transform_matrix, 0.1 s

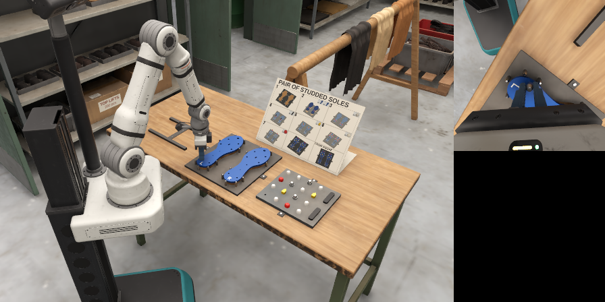R 344 241 36, 0 1 -100, 13 99 1, 15. Base. Camera 228 -1059 1022, 14 79 -59, 99 -17 0
matrix: -0.991 0.133 0.003 0.344 0.133 0.991 0.008 0.241 -0.002 0.008 -1.000 0.036; gripper: 0.015
base: 0.000 0.000 0.000

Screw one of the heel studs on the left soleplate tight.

matrix: -0.942 0.336 0.004 0.344 0.336 0.942 0.007 0.241 -0.002 0.008 -1.000 0.035; gripper: 0.000
